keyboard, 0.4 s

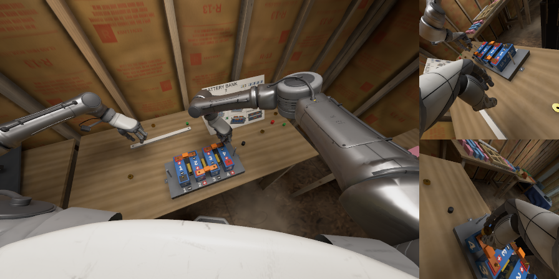R 68 600 423, 0 100 0, 80 0 -60, 17, tips 16 34 134, 25 68 135, 6 66 135, -11 47 60. L -356 568 392, 0 100 0, -100 0 6, 28, tips 15 -28 135, 26 -73 135, 6 -72 135, -11 -43 71. Base. Head 5 55. Camera 760, 0 82 57, 100 0 0

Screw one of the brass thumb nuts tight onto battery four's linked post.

R> a7 f14 s4 q1 x15 thumb -1 0 0
